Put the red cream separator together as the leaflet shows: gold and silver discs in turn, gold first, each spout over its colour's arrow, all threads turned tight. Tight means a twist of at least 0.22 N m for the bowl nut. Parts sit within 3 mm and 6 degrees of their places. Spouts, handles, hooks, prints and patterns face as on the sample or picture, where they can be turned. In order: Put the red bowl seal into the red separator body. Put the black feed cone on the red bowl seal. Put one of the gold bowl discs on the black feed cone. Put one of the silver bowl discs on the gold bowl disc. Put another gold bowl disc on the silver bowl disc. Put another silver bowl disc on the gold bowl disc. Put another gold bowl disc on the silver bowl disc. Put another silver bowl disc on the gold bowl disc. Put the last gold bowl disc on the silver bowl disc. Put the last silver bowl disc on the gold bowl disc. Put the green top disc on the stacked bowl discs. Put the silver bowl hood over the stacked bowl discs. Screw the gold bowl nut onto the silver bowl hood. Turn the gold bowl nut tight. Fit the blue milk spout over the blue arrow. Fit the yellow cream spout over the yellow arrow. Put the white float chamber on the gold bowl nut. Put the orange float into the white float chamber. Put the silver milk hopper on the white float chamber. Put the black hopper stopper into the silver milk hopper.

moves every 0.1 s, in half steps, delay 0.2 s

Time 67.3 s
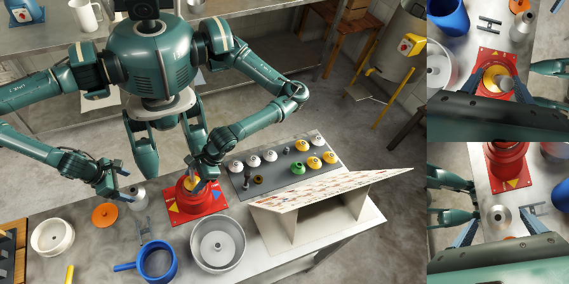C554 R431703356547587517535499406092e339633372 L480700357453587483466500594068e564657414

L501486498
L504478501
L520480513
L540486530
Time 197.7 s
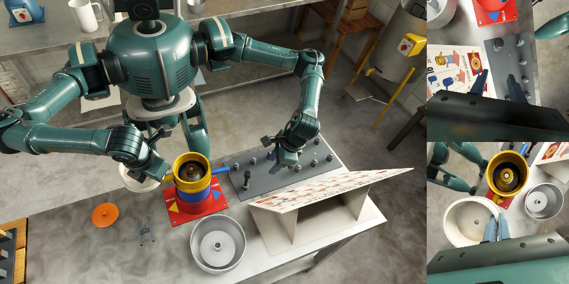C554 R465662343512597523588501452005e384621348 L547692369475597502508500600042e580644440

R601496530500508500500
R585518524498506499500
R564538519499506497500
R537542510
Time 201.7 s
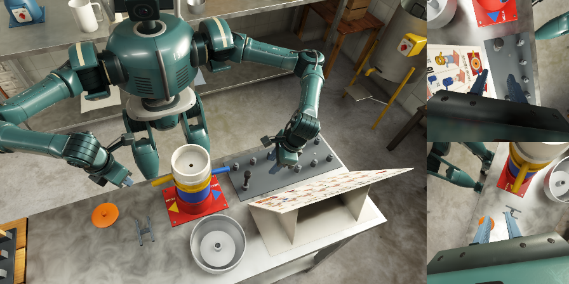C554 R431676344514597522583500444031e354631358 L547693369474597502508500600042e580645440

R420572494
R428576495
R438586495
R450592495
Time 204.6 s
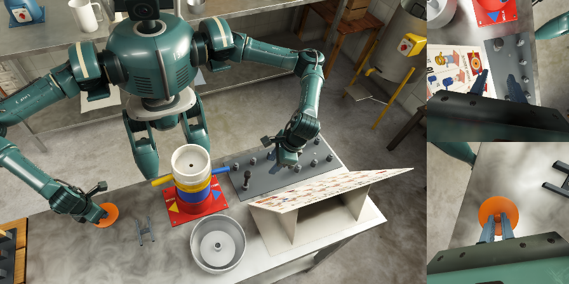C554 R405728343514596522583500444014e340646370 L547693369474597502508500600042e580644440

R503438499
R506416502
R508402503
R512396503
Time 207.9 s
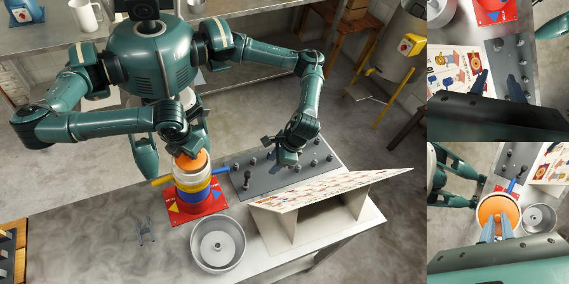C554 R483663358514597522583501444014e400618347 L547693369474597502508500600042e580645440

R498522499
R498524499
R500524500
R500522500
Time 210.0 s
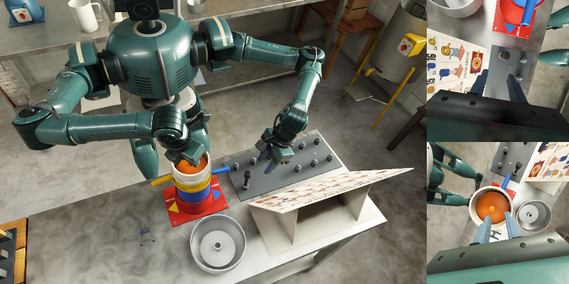C554 R484659350514597522583500444030e402618347 L540692368476597491465500594042e581643443

R508562438e521530495 L466510496498444499500
R507584454500500500497 L471510497498452499500
R505594467 L478506497499464502500
R503602478 L487504498500476500500
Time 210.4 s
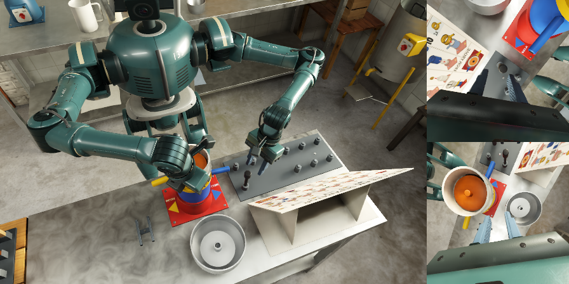C554 R486665333514597522583500444030e409621347 L532694367482597482429500571042e580644442

R503602485 L494502501500490500500
R502600489
R502594494
R499578497
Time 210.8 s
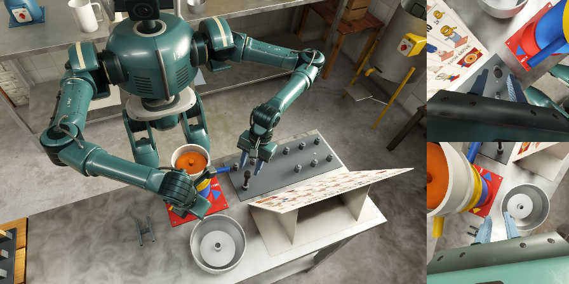C554 R487687328514597522583501444027e410633345 L529695367486597479417500556042e580644440

R498554499
R500526500
R500508500
hold
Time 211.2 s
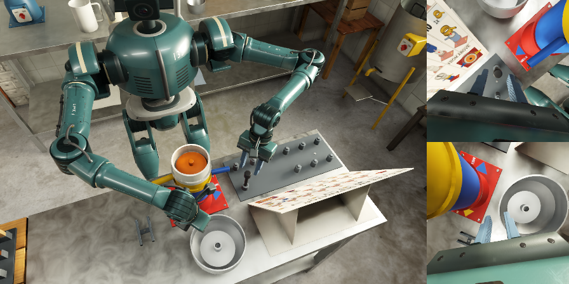C554 R487704327514597522583501445027e411641345 L529695367486597479417500556042e580644440

hold
R496512495
R496526492
R496542492
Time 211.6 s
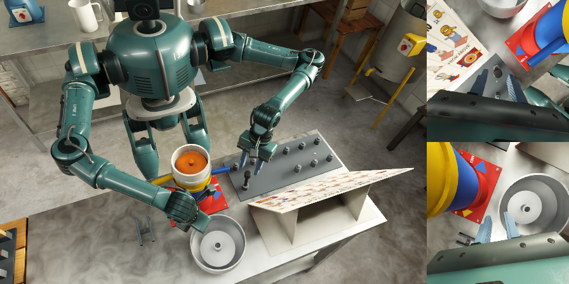C554 R487705327514597522583500445027e411642345 L529695367486597479417500556042e580644440

R498550496
R500544500
R500528500498500499473
R500514500
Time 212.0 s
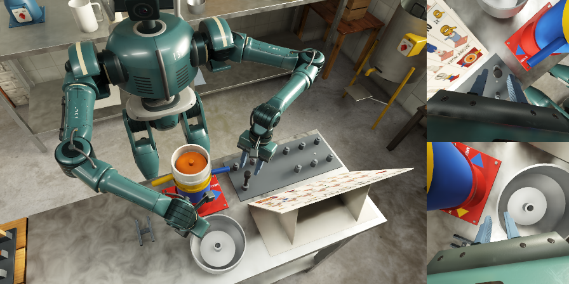C554 R486715326514597522583500445027e412648346 L529695367486597479417500556042e580644440

R500506500
hold
hold
hold
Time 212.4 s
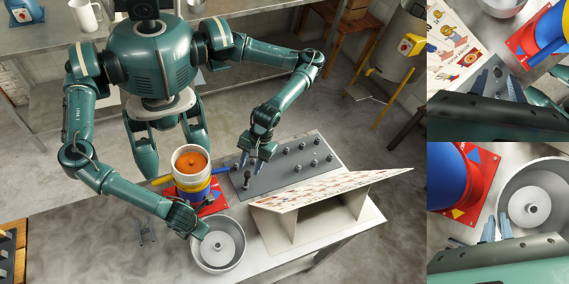C554 R486718326515597521583500445004e412649346 L529695367486597479417500556042e580644440

hold
hold
R501486498
R500468500
R502436501e494460494
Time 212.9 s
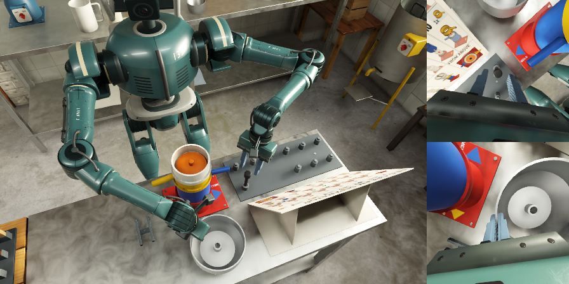C554 R486717326514597522583500445003e412648346 L529695367486597479417500556042e580644440

R499410502
R499398502
R498396506
R496394509
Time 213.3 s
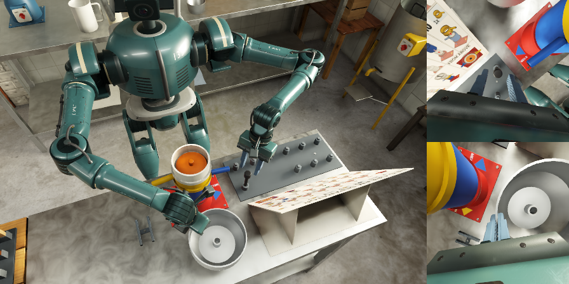C554 R486700326514597522583500444003e410638345 L529695367486597479417500556042e580644440

R497392512
R495396514
R493396517
R489396524
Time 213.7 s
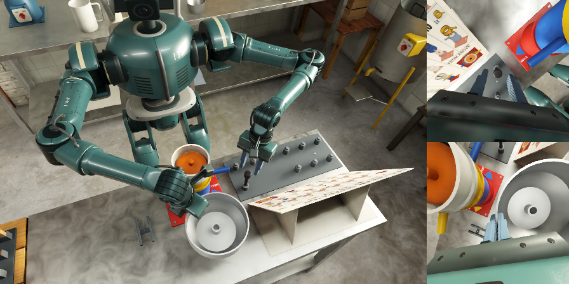C554 R485679328514597522583500444003e408630345 L529695367486597479417500556042e580644440

R487402530
R483402536e482448512
R479408546e477448513
R472418559
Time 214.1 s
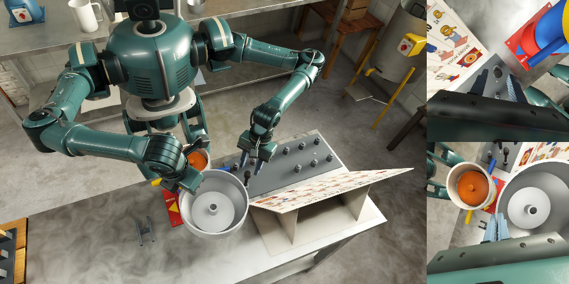C554 R482657334514597522583500444003e406619347 L529695367486597479417500556042e580644440

R468432568
R463448579 L500500500
R461466587
R461488587e450486510
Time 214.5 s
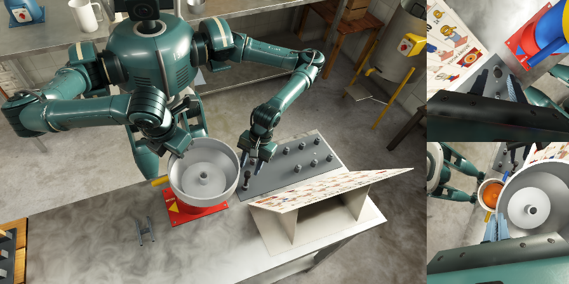C554 R476640348514597521583500444003e399610350 L529695367486597479417500556042e580644440

R462508581e454492507
R473536561
R482554541
R492552519
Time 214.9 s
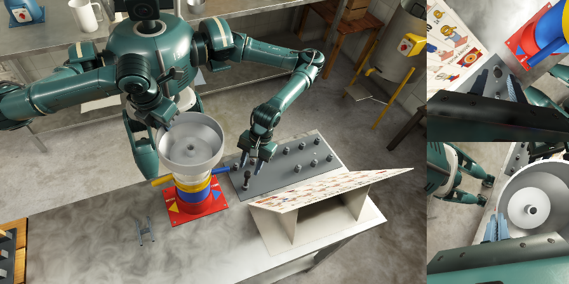C554 R467639366514597521583500444003e389607352 L529695367486597479417500556042e580644440

R498536506498500499500
R500518500
hold
R500498500
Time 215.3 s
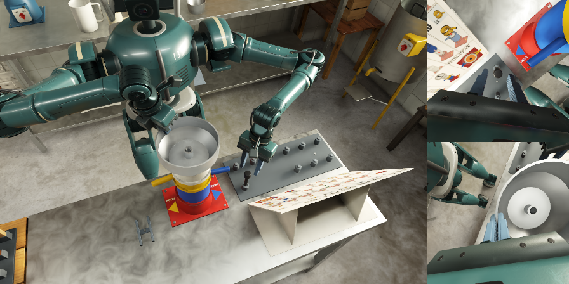C554 R466650370514597521583500444003e385611351 L529695367486597479417500556042e580644440

hold
L500502500
R503500502 L498510503
R506502502499500497500 L497522505
R504510501 L498534503500498500500
R502516501 L499542502
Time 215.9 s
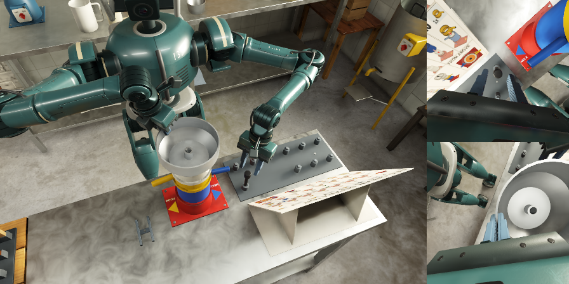C554 R466650371514597521583500444003e385611351 L528696367486597479417500556042e580645440

R500516500 L499536502
R501512498 L499524502500500500460
L500512500500500500460
L500506500500500500464
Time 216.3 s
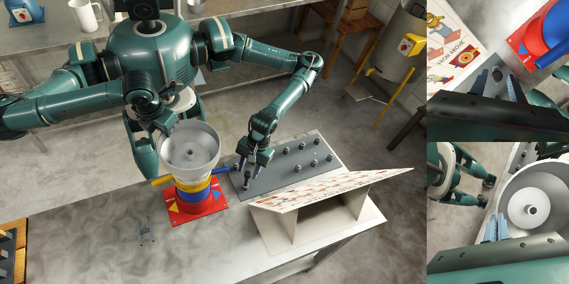C554 R466653371514597522583500444003e385613350 L528704368486597479417500555042e580648441

L500502500
hold
hold
R500502500500500500517
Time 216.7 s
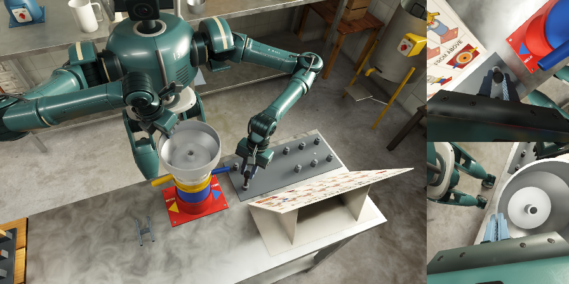C554 R467654371515597521583499444003e385613350 L528705368486597479417500555022e580648440

hold
hold
hold
R500492500 L500494500
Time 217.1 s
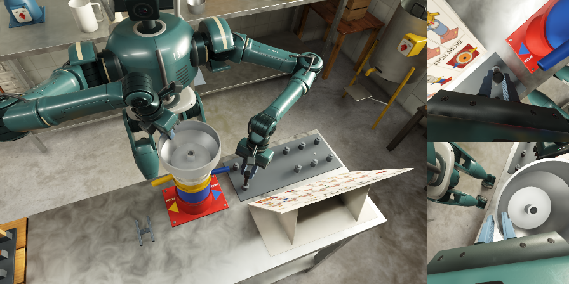C554 R467654371515596521583499444020e385613350 L528705368486597479417500555022e580648440

R500478500 L500478500
R499464502 L500450500
R497454501e505474511 L501422498
R484460499500500500508 L499402497
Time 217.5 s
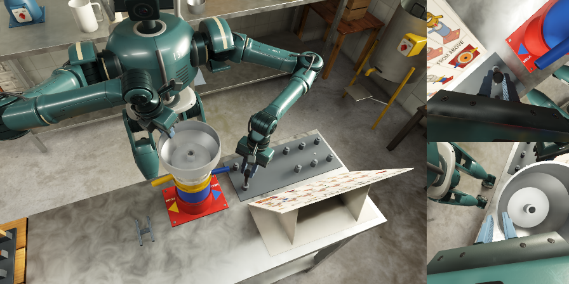C554 R467651371515597521583499444020e385612350 L528702368486597479417500555022e580648440

R463480494 L497394498e500456490
R436500491500500500518 L495392497e496454488
R412516487 L495392497e494456484
R402522484502500501518 L495390497
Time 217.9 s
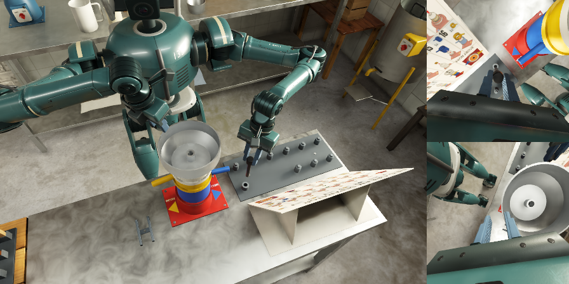C554 R461644370515597521583499444033e382609352 L528680368486597479417500556022e580640439

R406522485 L491390496
R421520488499500502508 L489392495
R447514493e450514524 L487394494
R472508495 L485394494
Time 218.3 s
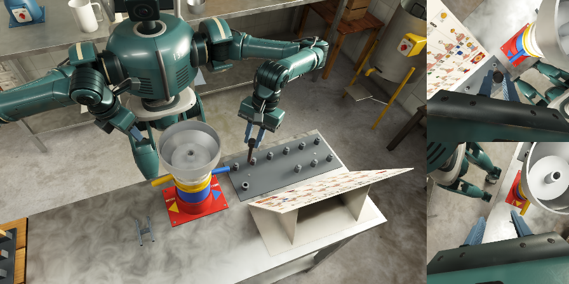C554 R439649367515597521583499444060e359618358 L526653367486597479417500556022e577628433

R489504498 L478394493e471440471
L471398490e464426475
L460400488e456418480
L447418486e451426479
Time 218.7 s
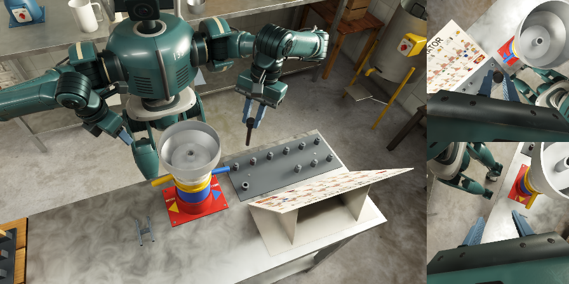C554 R435651366515597521583500444060e355619360 L522632366486597479417500556022e573619428

L432440483e448442470
L417470480
L408502476
L408528476
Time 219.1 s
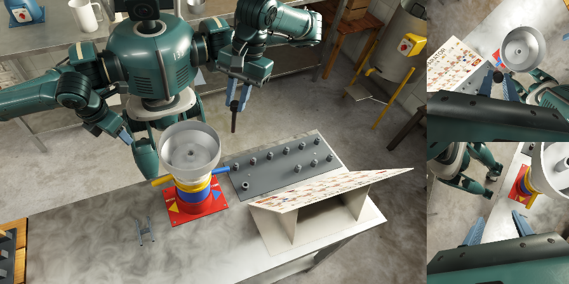C554 R435650366515597521583500444060e355619360 L508616363486597479417500556022e562602422

L421550481
L446554487499500502500
L473544494
L492530497
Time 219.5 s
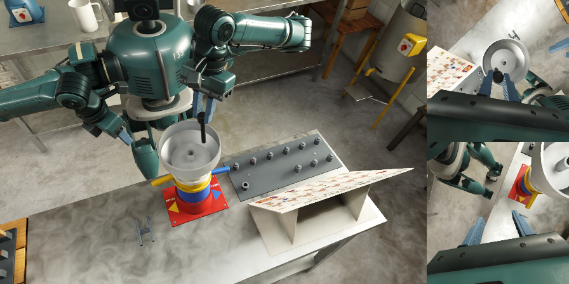C554 R435651366515597521583500444060e355619360 L490623358486597479417500556022e552600413

L500512500
hold
hold
hold
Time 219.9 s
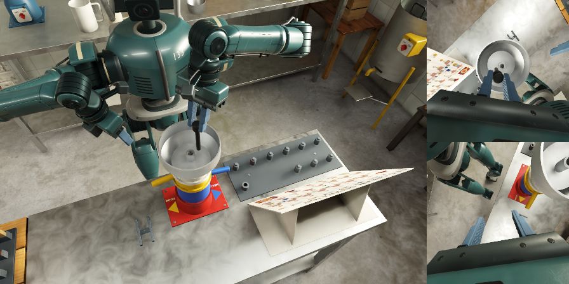C554 R435651366515597521583500444060e355619360 L488628358485597479417500556022e552603411

L487504501
L474510502
L473516501
L477520501
L487524501
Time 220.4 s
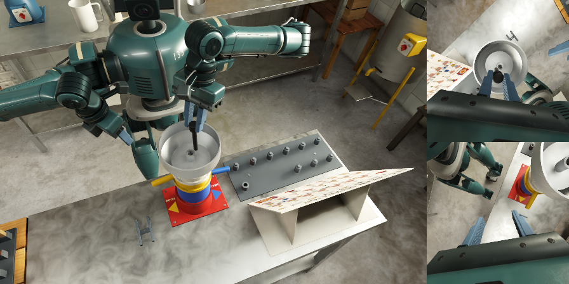C554 R435651366515597521583500444060e355619360 L484630358486597479417500556022e550603409

L496526499
L500528500
L500530500
L500534500500500500500e508506503
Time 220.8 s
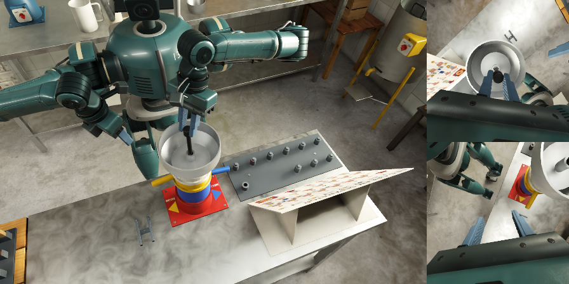C554 R435651366515597521583500444060e355619360 L482634358486597479417500556022e550604408

L500538500e509510501
L500534500
L500530500
L500528500
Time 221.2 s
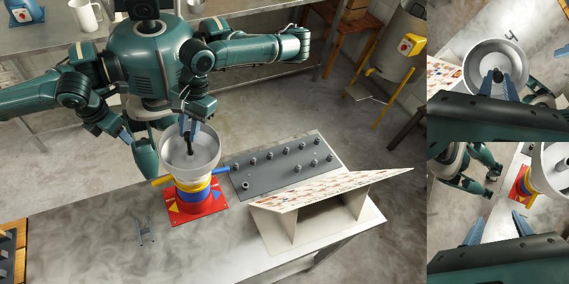C554 R435650366515597521583500444060e355619360 L482640358485596478417500556022e552606408

hold
L500518500
L500508500
L500506500
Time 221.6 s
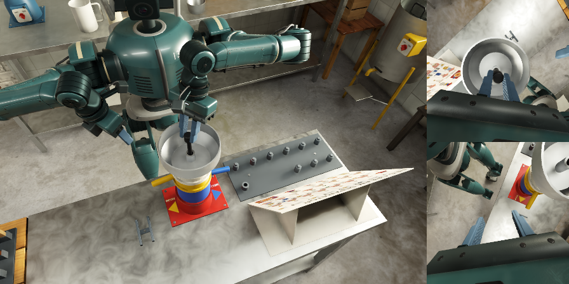C554 R435651366515597521583499444060e355619360 L482640358485596477417501555022e552606409

hold
hold
hold
L500504500503500499516
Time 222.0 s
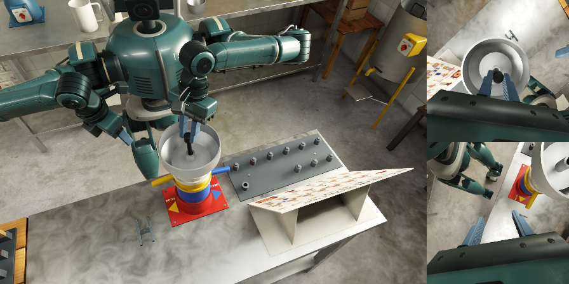C554 R435651366515597521583500444060e355619360 L482640358485596478417500556022e552606408

hold
R500500500
hold
L502498501
L500488500
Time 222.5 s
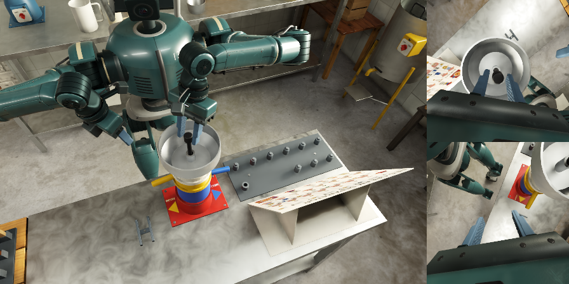C554 R435651366515597521583500444060e355619360 L482641358485597479417500556038e552607408

L500474500
L502466504
L509464511498500499505
L527474528
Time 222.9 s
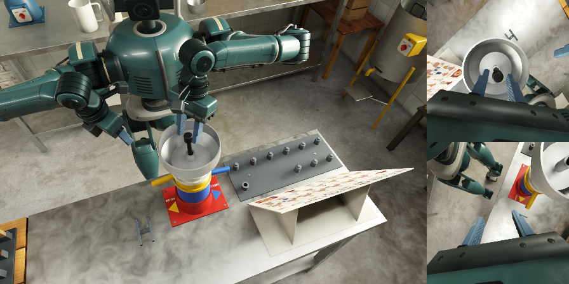C554 R435650366515597521583500444060e355619360 L482637358486597479417500556038e551604409

L545484547500500500508
L558492564
L564500573502500501505
L566502574
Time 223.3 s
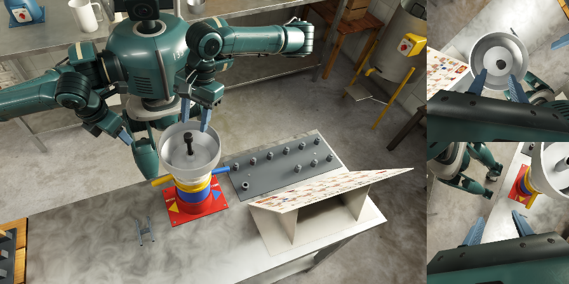C554 R435650366515597521583500444060e355619360 L487632364486597478417500556048e556604414

L569504573501500498505e555520579
L564504570
L556502564
L541502547502500501500
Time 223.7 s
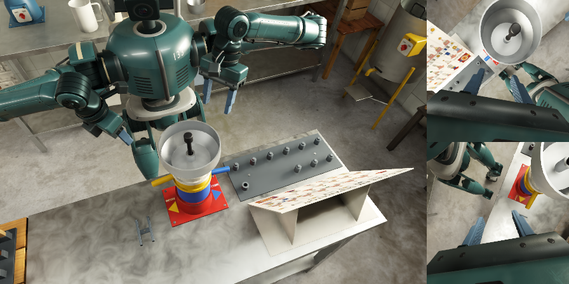C554 R435651366515597521583500444060e355619360 L504632382486596478417501556058e572609434

L525502527
L511500512
L503500502
hold
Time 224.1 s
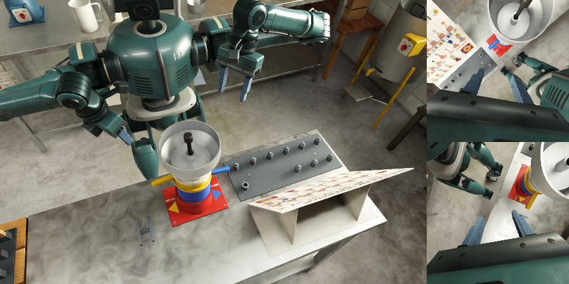C554 R435650366515597521583500444060e355619360 L512633391485596478417500556058e576613442

hold
hold
hold
hold
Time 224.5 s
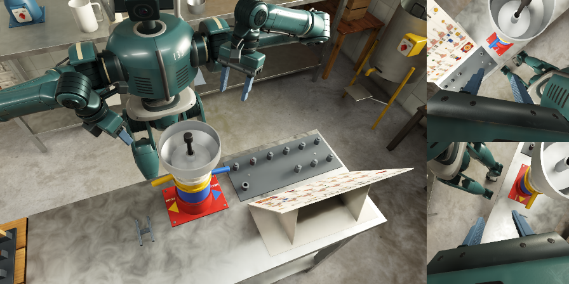C554 R435650366515597521583500444060e355619360 L512633391485597478417500556058e576613442

hold
hold
hold
hold
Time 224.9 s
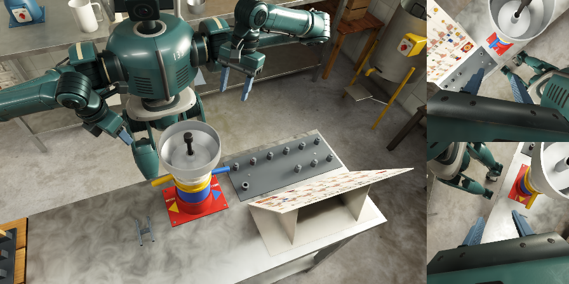C554 R435650366515597521583500444060e355619360 L512633391485597478417500556058e576613442

hold
hold
hold
hold
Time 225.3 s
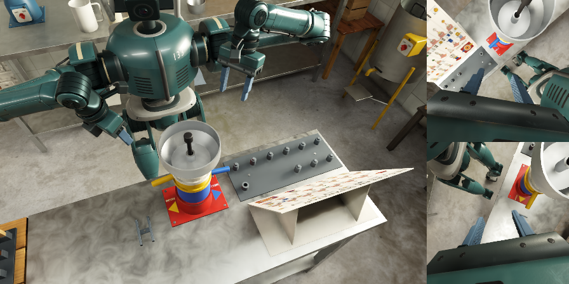C554 R435650366515597521583500444060e355619360 L512633391485597478417500556058e576613442

done
